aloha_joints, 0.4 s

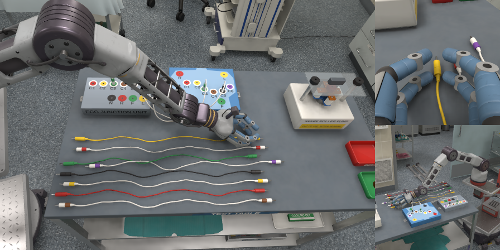R joints 13 61 82 22 -32 76, 1120 -241 33, 84 -39 -38, -43 -90 0, 13, tips 18 -14 147, 18 15 147, -18 15 147, -18 -15 146. Torso joints 417. Base. Camera 705 -570 767, 25 49 -84, 93 -35 8
[0.222, 1.067, 1.435, 0.385, -0.563, 1.330, 0.10, 0.018, -0.014, 0.147, 0.018, 0.015, 0.147, -0.018, 0.015, 0.147, -0.018, -0.015, 0.146, 0.417, 0.000, 0.000, 0.000]

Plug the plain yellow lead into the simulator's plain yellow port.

[0.222, 1.088, 1.425, 0.378, -0.573, 1.337, 0.10, 0.018, -0.014, 0.147, 0.018, 0.015, 0.147, -0.018, 0.015, 0.147, -0.018, -0.015, 0.147, 0.417, 0.000, 0.000, 0.000]
